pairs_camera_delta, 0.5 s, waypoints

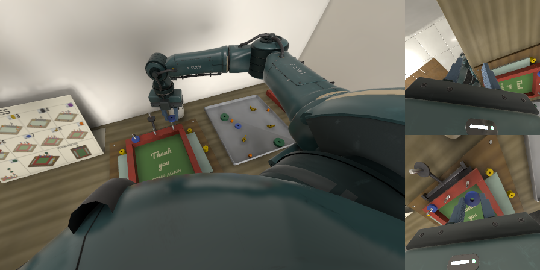R -130 -76 567, 0 60 80, 100 -2 1, 33. L -449 206 262, 0 61 79, 24 -77 59, 45. Base. Head -31 53. Camera 1369, 0 -60 -80

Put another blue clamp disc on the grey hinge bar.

R: position x=-90 y=+6 z=-10 rotation rx=-0.2 ry=-12.6 rz=-16.9 grip=-33 | L: position x=+0 y=+1 z=+0 | base forward=+0 left=+0 turn_left=+0.0
